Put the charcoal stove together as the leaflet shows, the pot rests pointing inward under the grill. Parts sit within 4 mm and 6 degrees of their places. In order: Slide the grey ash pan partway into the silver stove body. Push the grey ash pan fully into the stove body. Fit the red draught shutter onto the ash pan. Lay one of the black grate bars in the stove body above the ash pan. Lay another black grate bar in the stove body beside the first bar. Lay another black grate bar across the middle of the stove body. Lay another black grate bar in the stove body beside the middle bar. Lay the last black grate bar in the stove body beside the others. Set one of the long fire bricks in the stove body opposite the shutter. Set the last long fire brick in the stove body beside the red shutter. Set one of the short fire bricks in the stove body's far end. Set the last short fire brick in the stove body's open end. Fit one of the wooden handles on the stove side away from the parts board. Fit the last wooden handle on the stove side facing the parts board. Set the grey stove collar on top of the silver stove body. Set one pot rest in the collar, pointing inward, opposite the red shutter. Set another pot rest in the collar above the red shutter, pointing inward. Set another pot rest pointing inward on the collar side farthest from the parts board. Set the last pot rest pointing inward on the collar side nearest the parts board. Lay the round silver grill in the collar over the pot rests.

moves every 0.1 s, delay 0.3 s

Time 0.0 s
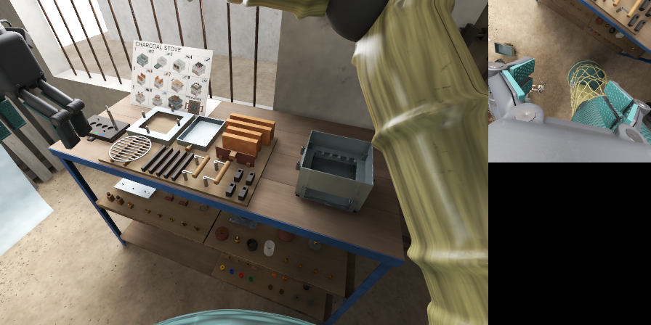C544 R416561330500600500599500484112e536513340 E509544

hold
B500500498
B500500492
B501500484
B501500475
B501500467
R501500500 B502500459
B502500452
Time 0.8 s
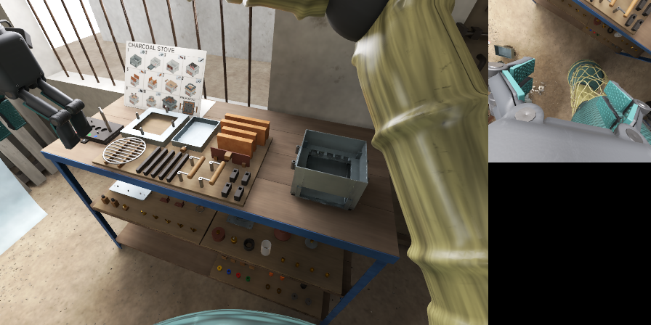C544 R416561330501600500599499484112e536513340 E509544

R501500501 B502500446
B502500440
B503500434
R501499500 B503500428
B503500424
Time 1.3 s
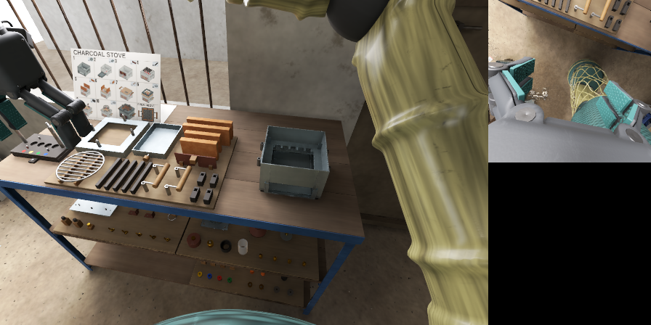C544 R417561330500600500599500484112e536513341 E509544

B503500421
R500500499 B503500419
B503500417
B504500416
B504500416
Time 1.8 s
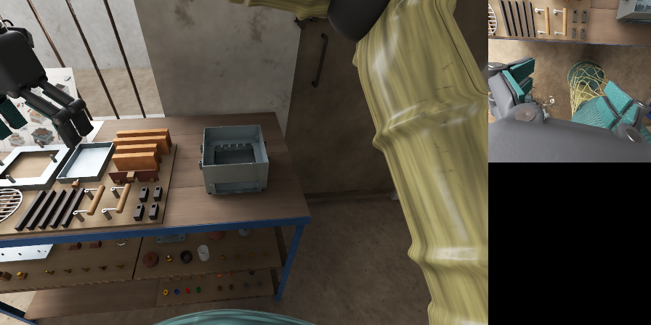C544 R417561330500600500599500484112e536513341 E509544

B503500416
B503500418
B503500420
B503500423
B503500427
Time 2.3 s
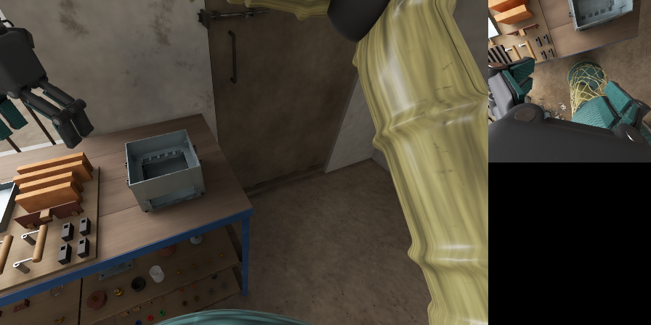C544 R417561331500600500599500484112e536513341 E509544

B503500432
B503500438
B503500444
B502500450
R499500499 B502500457
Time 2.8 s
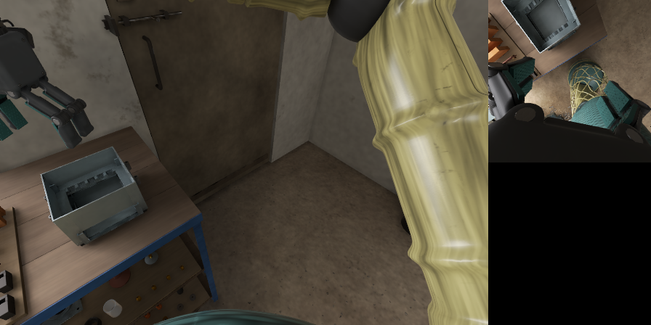C544 R417561330500600500599500484112e536513341 E509544

B501500465
B501500472
B501500480
B501500489
R499500500 B499500497
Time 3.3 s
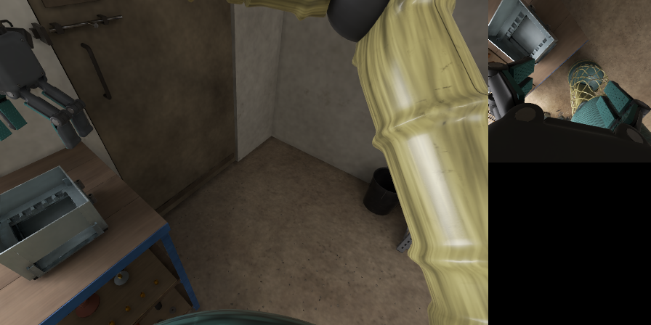C544 R417561330500600500599500484112e535513341 E509544

R498500499 B493500501
B484500502
B474500503
B465500504
B457500505
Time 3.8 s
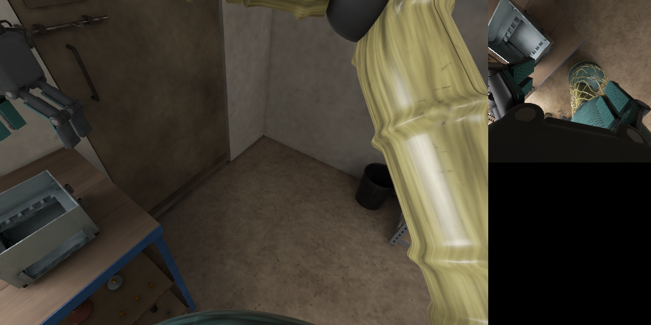C544 R416561330500600499599500484112e536513340 E509544

B450500506
B443499507
B437499507
B433500505
B431500504
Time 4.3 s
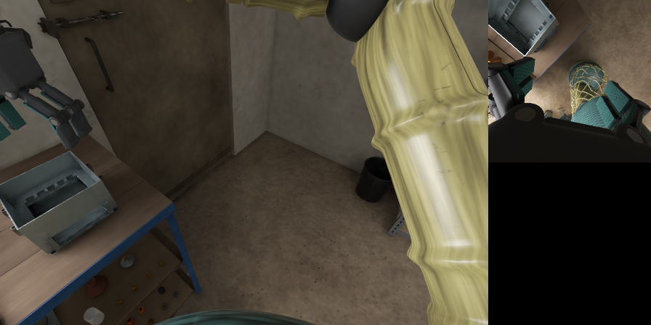C544 R416561330500600499599500484112e536513340 E509544

B430499506
B430499507
B432500505
B435500504
B440500505
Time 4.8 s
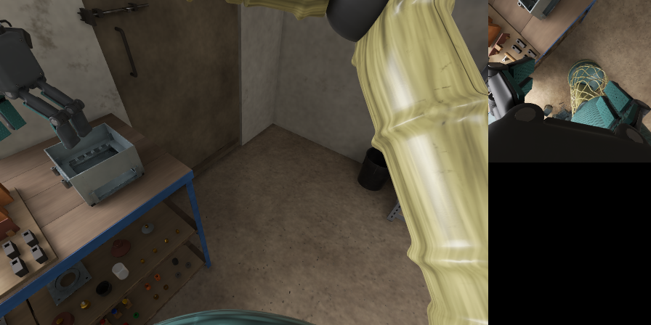C544 R416561330500600500599500484112e536513340 E509544

B446500505
B452500505
B460500504
B468500503
B478500502
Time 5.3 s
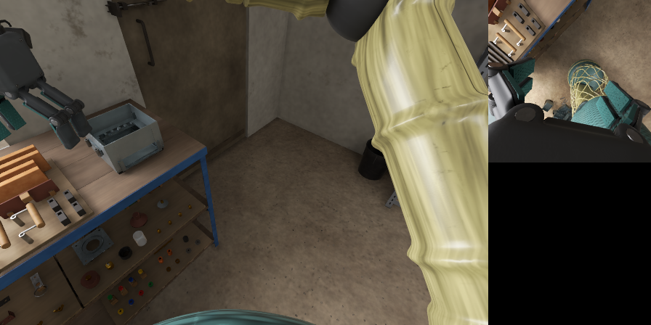C544 R416561330500600500599500484112e536513341 E509544

B488500502
B496500502
B501500507
B504500515
B505500525
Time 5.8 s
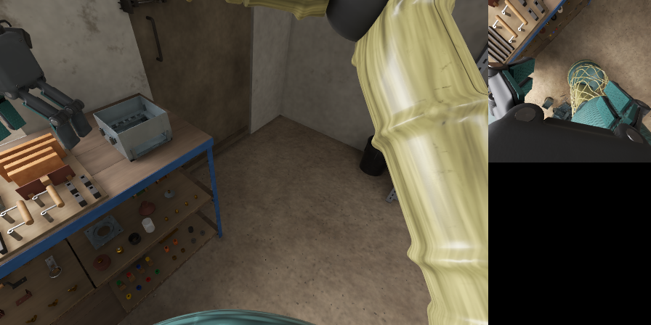C544 R416561330500600500599500484112e536513341 E509544

B506500534
R499500499 B508500543
B510500550
R499500500 B511500558
B512500565
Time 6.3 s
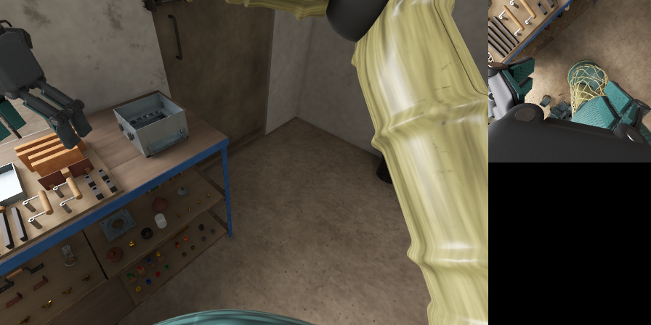C544 R416561330500600500599500484112e538513340 E509544

B513501570
B514501575
R499500500 B514501578
B515501581
B515501582
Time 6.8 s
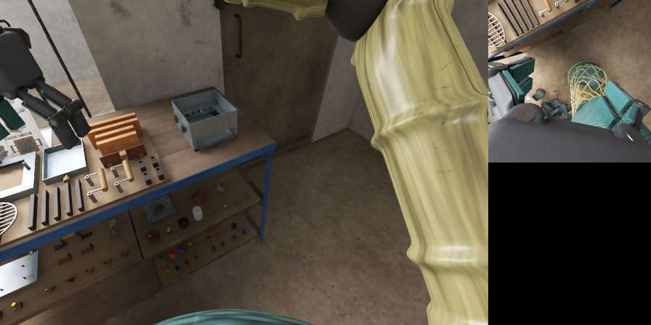C544 R416561330500600500599500484112e539513339 E509544

B515501583
B515501583
R500500499 B515501581
B514501578
B513501574
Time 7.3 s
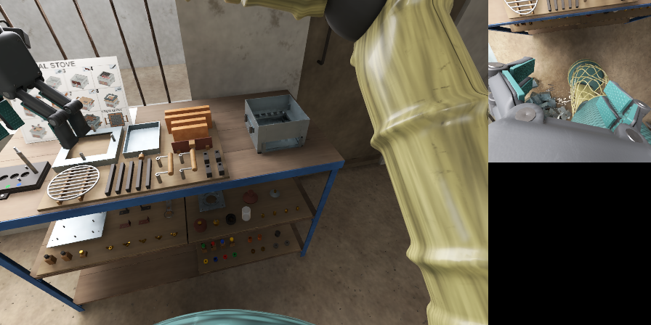C544 R416561330500600500599499484112e539513338 E509544

B513501569
B512501563
B511501557
R501500500 B509500550
B507500542
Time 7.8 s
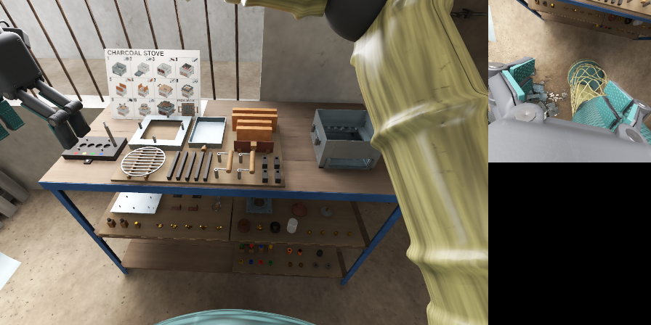C544 R416561330501600500599499484112e535513340 E509544

B506500534
B505500525
B503500515
R501499501 B501500506
R502499500
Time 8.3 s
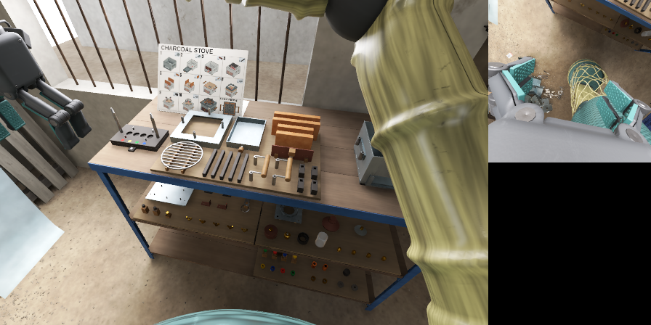C544 R416561330501600500599499484112e537513340 E509544

hold
hold
R499500500
hold
hold
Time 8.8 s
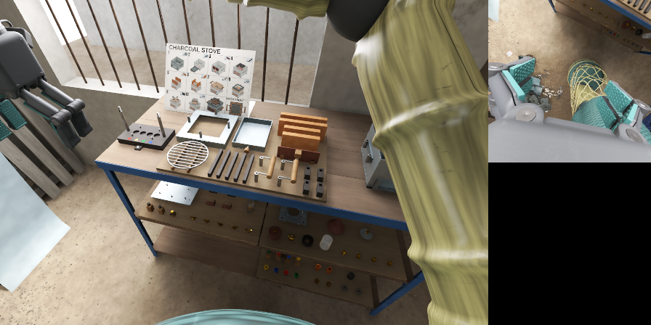C544 R416561330500600500599500484112e536513340 E509544

hold
E492498
E471493
E445488
E431484
E439486
hold
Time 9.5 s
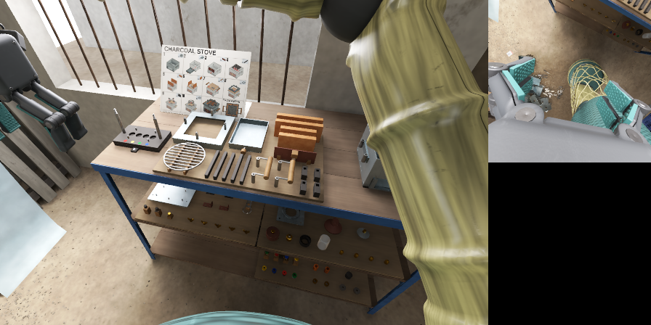C543 R410561325500600500600500490112e529514343 E506543

hold
hold
hold
hold
hold
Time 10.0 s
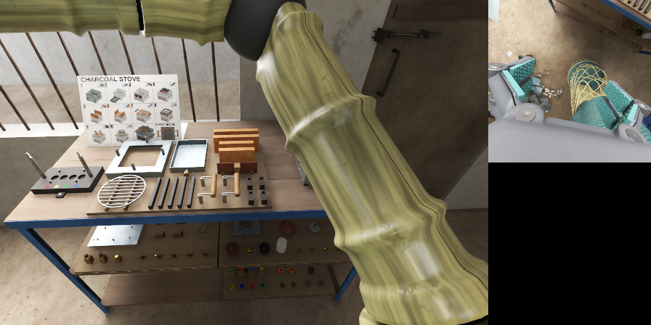C540 R391562301500600500599500515112e502515347 E492540

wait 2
R500500501
R499500503500501501500
R498500506500503503500
R498499509500504504500
R497499512499505505500
R496499514499506506500
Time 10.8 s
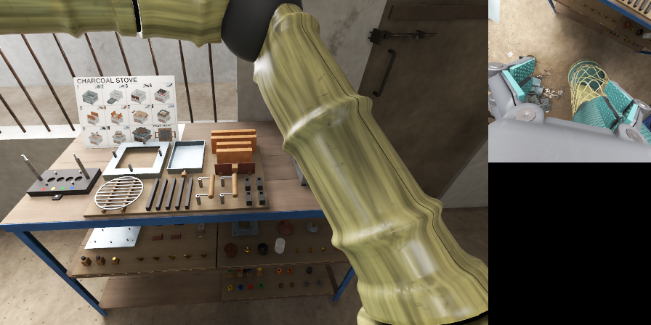C540 R390562302499600500599501513112e502515347 E491539

R496499517499506507500e512508510
R496498519499507508500e514510512
R495498522499509509500e516510512
R495498526499510510500
R495498528498510511500
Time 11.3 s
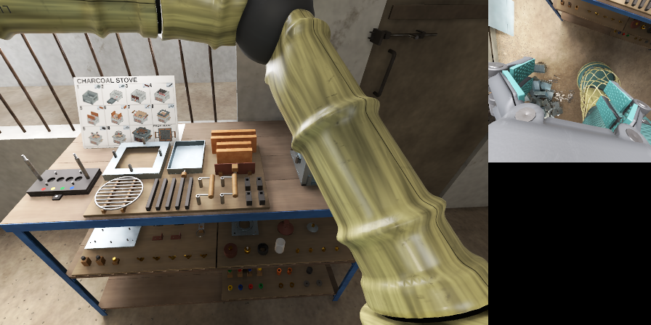C540 R388562310487599499599513502112e508518352 E491539

R496497531498511512500
R497497534497512513500e525516516
R497496537497513514500e527517516
R498497540497513515500e528517515
R500496541496513515500e531518515
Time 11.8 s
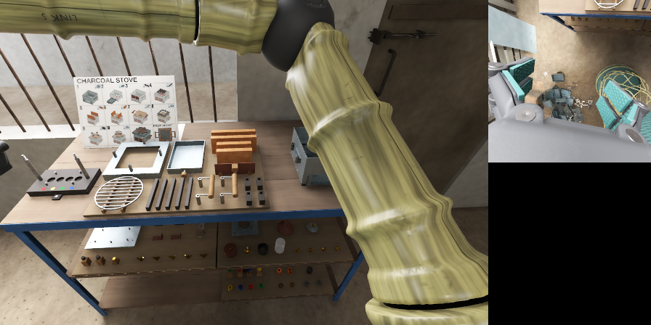C540 R386561324469595500594530484112e517522357 E491539

R502496543496514516500e532519514
R504495547496514517500e533520513
R506495548495514517500e536523513
R510495550495514517500e537524512
R513496551495514518500
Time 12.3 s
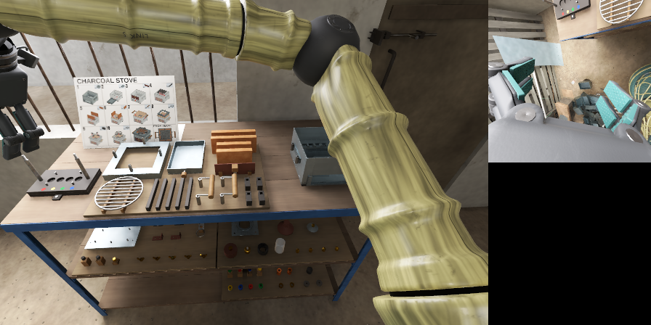C540 R386559349442581505572554457112e536533366 E491539

R516497551494514519500
R520497551494513519500
R523498550494512519500
R527499549494512519500
R531500549495511519500e545527500
